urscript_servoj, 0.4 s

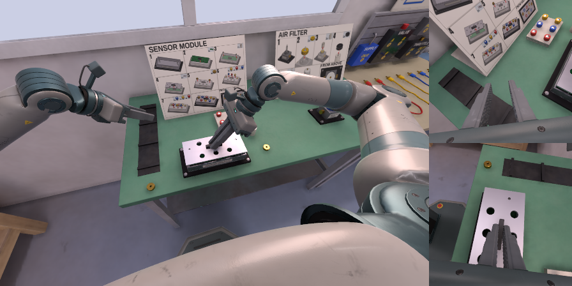R joints 68 54 -67 135 -89 69 -12, 440 -109 931, 1 56 -83, 100 -2 0, 10. L joints 69 47 -61 127 -111 72 26, 590 101 988, 42 -51 -75, -77 -64 0, 34. Torso joints 656. Camera 126 -21 1373, 57 -17 -80, -28 -96 0
servoj([1.1832, 0.9435, -1.1712, 2.3534, -1.5575, 1.1982, -0.2057]) # right
rq_move(236) # right
servoj([1.2065, 0.8187, -1.0594, 2.2184, -1.9365, 1.2517, 0.4480]) # left
rq_move(188) # left
set_torso([0.656])

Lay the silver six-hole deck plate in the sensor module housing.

servoj([1.1557, 0.9473, -1.1818, 2.3516, -1.5868, 1.1836, -0.2179]) # right
rq_move(255) # right
